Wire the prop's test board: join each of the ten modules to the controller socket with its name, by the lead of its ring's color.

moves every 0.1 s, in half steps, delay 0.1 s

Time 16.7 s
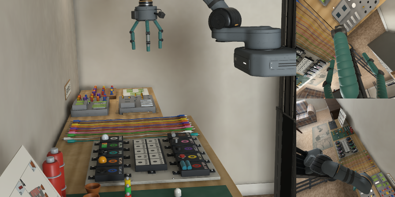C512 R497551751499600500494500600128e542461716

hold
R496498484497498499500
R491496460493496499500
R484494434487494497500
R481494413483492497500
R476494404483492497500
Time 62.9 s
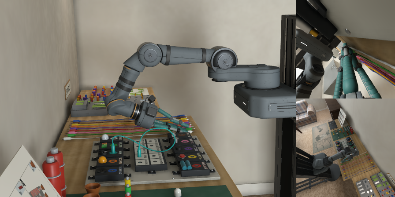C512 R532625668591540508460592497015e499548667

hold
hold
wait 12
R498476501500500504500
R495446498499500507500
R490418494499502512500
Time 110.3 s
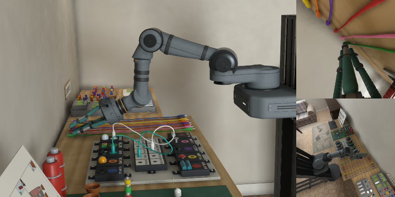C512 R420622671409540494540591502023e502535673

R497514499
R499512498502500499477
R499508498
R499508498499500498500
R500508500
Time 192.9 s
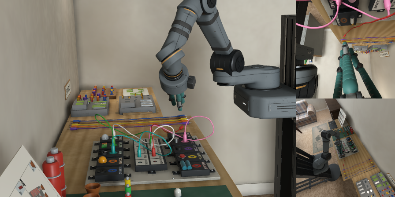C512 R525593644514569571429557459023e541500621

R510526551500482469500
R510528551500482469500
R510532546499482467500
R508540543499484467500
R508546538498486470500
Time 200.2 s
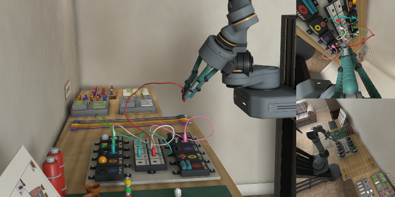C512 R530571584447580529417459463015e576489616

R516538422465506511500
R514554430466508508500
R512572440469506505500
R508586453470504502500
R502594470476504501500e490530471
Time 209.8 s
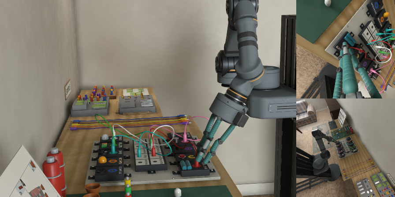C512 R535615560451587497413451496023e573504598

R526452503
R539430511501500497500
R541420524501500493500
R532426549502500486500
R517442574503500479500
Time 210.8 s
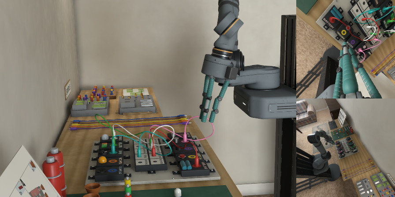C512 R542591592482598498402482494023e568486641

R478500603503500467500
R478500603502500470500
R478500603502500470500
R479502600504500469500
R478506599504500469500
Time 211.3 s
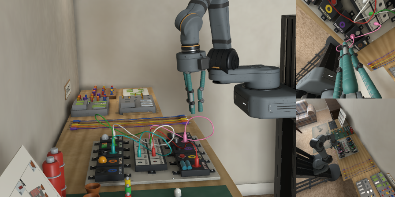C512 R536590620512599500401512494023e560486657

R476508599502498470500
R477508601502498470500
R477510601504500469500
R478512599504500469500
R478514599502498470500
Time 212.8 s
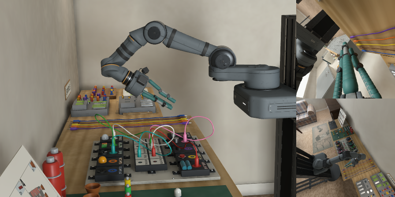C512 R519608699586552504449586496023e503535690

R512560514503498480500
R511544504503496487500
R506530499503496492500
R502516499
hold
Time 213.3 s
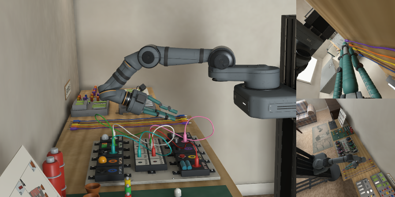C512 R522619701591540506460592497023e500553690

hold
hold
R516502501
R533504503500502500500
R541508506500504500500
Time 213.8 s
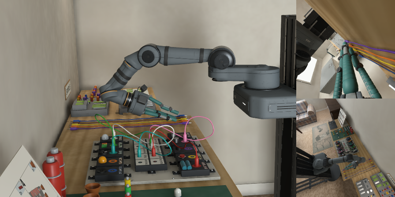C512 R526620701591540506460592498023e500549691

R538512505
R525516501
R511516499
R503514501
R500510500498502501477
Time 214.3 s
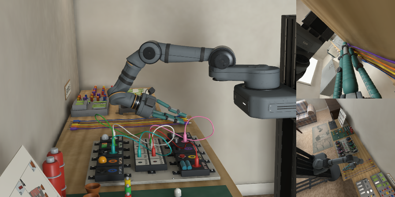C512 R532624702591540505460592498023e501549692

R500508500
hold
R500504500
R500506500
hold
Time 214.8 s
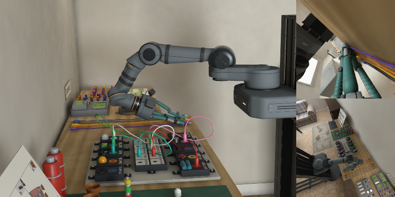C512 R532625702591540504460592498015e501550693

hold
hold
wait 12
R499476498504498503500
R496444493507498505500
R493416486509498509500
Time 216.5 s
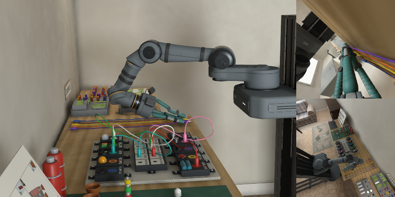C512 R531619701590542506458591500014e502542691

R492404479512496510500
R485408470518494513500
R479416459522494518500
R474434448524494521500
R472454445523496524500
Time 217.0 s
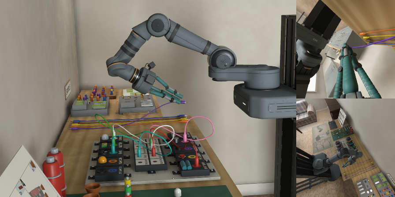C512 R526596692581556518442580512014e511516679

R469468444523496527500
R468476442522498529500e533464450
R470480441520500530500
R469482444516500532500
R468484442515500533500
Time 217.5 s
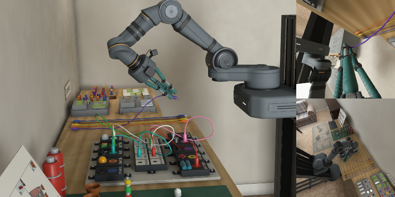C512 R518589676562571532422557525014e521506664

R468486442515502533500
R468490442513504534500
R467492443511504535500
R467496443507504537500
R468498442505504536500
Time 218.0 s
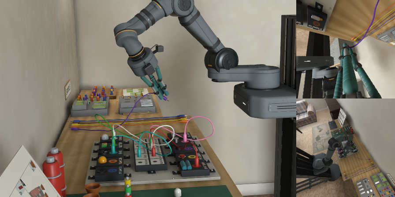C512 R509586660537584540409525533014e530500654

R467502443505506536500
R466504441503506537500
R466508441498506537500
R466508441496508536500
R466510441494508537500
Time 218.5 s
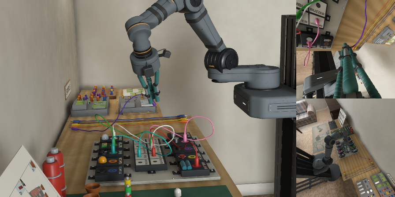C512 R499587643510591540408493539014e536497646

R464512442493508535500
R467516443490508534500
R466524446489508535500
R469540453486508534500
R475556459485508532500
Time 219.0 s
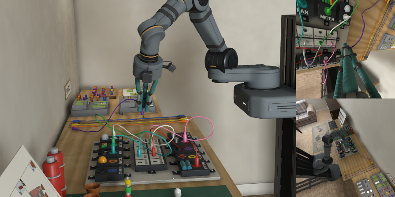C512 R490594628482593532418468548014e540497641

R483562471486506525500
R490558480487504518500e497522499
R494544492490504512500e496518502
R496530497495502507500
R498516496497500504500
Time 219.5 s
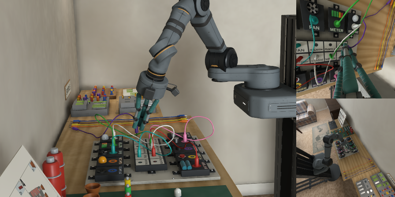C512 R487607623468592525427460555014e540502639

hold
hold
hold
hold
hold
hold
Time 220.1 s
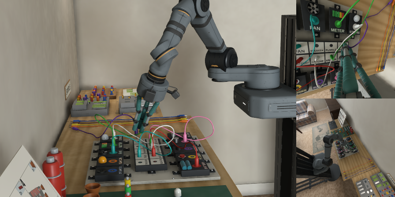C512 R487608623468592524427460555014e540502639

hold
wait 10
R504506498501500502500
R505514497
R504514498501500502500
R503510501
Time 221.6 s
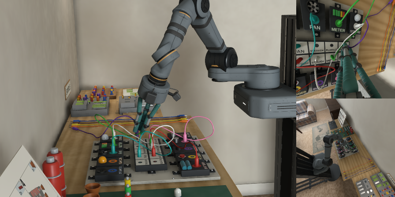C512 R488610622467591525427459555014e540503638

R501508502
R501510502
R500510500
R501508502
hold
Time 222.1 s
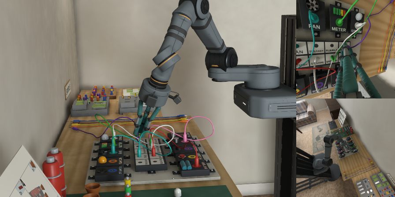C512 R488612622466591525428458555015e539504637

hold
hold
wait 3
R501512502
R501520502
R501522502
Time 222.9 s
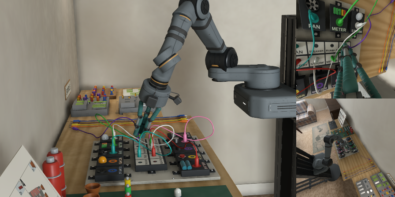C512 R488613622466591525428458555015e539505637

R501522502
R499524503
hold
hold
hold
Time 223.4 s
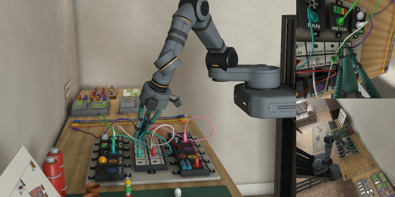C512 R488615622466591525428458555015e539505636

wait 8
R499506503
R499498503
hold
R501498502
hold
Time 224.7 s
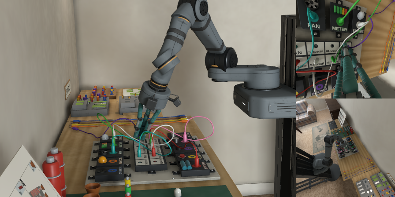C512 R488614622467591524427459555015e539505637

hold
hold
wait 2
R501498502502500499510
R501498502502500499508
hold
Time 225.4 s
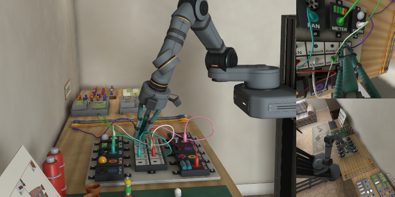C512 R488614623467591525427459555020e538505637

hold
hold
hold
R508476494503498501500
R518448486504494500500
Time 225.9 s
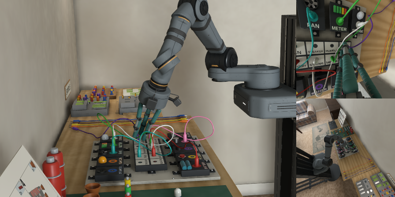C512 R488614623467591525427459554023e540504637

R527426482509488500500
R528416484513482500500
R517424494519478497500
R505442506524474494500
R490466516525472496500
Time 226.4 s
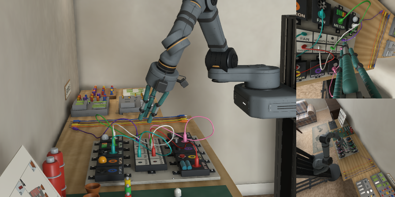C512 R494594619463588530419454537023e548495638

R481486525525472496500
R478496531526472494500
R475500531526472494500
R473502531524474494500
R476502532524474494500
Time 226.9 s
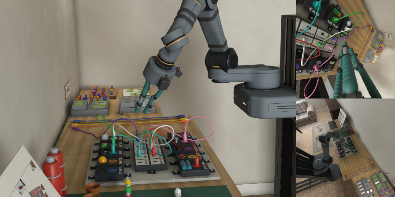C512 R489591627458582539411454502023e546496637

R474500533523472493500
R473500531525472492500
R473500531525474492500
R475500531525474492500
R476500532525474492500
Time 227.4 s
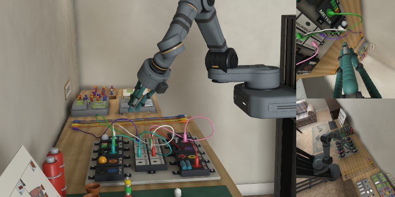C512 R481591636453575546412464469023e544498638

R474500533525476492500
R473500531524476490500
R473500531526476489500
R473500531526476489500
R473500531524474490500
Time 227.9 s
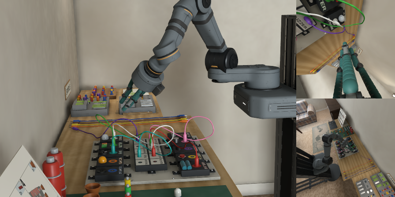C512 R474591645448568552420484442023e540499638

R473502531524474490500
R473502531526476489500
R472504530526478489500
R472504530525478487500
R473504531525476487500
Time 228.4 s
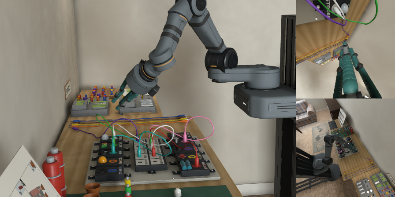C512 R467592653443561555436508424023e535502640

R474506533527476486500
R473508531527476486500
R471508531525478487500
R472508532525478487500
R473508531525478487500
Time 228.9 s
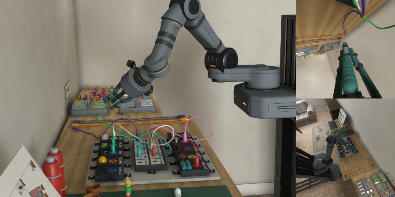C512 R459594662438555556456535417023e530505643

R472510530525478487500
R471510531527478486500
R471510531527478486500
R472510530525478487500
R473510531527478486500
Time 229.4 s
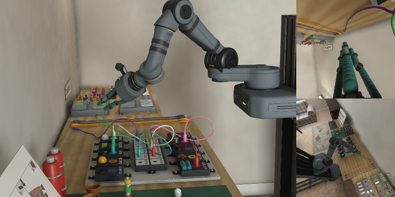C512 R451596671434550556480560423023e524509647

R473510531527478486500
R472510530525478487500
R471510531527478486500
R471510531526478485500
R472510530526478485500
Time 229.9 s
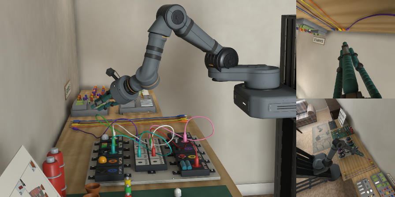C512 R443599680429545554505579439023e519513653

R472514530527478486500
R472518528525478487500
R472528525525480487500
R474538520525480487500
R480540513521482489500
